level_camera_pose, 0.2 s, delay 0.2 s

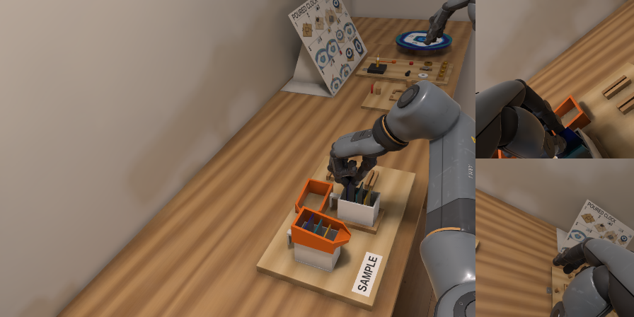R 438 346 883, 0 100 0, -61 0 79, 96, tips 17 -13 122, 29 106 124, 6 107 125, -18 107 121. L 173 518 663, -3 100 6, 86 5 -51, 0, tips 17 -40 123, 24 -54 125, 6 -54 124, -13 -42 57. Camera 1436, -6 56 83, 99 11 0
R610587471500600500439500579096t500500500i500500500m500500500r500500500 L543630416497600506586505449000t500500500i500500500m500500500r500500500

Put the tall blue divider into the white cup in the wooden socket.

L543631416497600506586505449000t502488496i500506498m500506497r500501500
